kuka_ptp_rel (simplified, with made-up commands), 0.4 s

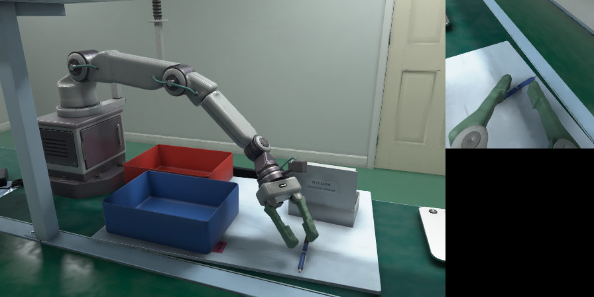R joints 4 90 43 91 -30 113, 668 -158 48, 59 -54 -60, -67 -74 1, 32. Camera 768 -794 456, -36 87 -33, 93 37 -3

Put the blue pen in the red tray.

PTP_REL {A1 0.61, A2 7.36, A3 -12.85, A4 9.38, A5 -0.16, A6 -11.21}
